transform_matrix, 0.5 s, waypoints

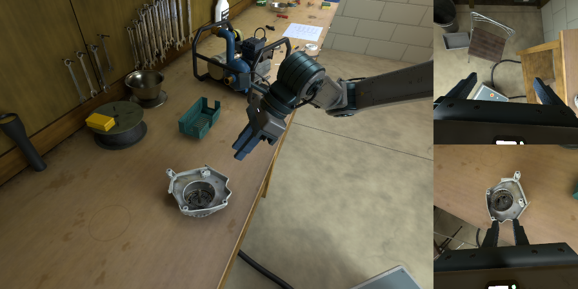R 554 -436 168, 53 -6 -85, -27 -96 -10, 26. L 438 381 325, 42 -9 -90, 46 -83 30, 110. Camera 749 -60 574, -25 -69 -68, -94 34 1
right matrix: 0.806 -0.272 0.526 0.554 -0.284 -0.957 -0.060 -0.436 0.520 -0.101 -0.848 0.168; gripper: 0.026
left matrix: 0.779 0.463 0.423 0.438 0.545 -0.833 -0.093 0.381 0.309 0.304 -0.901 0.325; gripper: 0.110

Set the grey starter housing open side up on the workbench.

right matrix: 0.821 -0.005 0.571 0.638 -0.003 -1.000 -0.005 -0.438 0.571 0.002 -0.821 0.066
left matrix: 0.779 0.462 0.424 0.438 0.545 -0.833 -0.094 0.381 0.310 0.304 -0.901 0.325
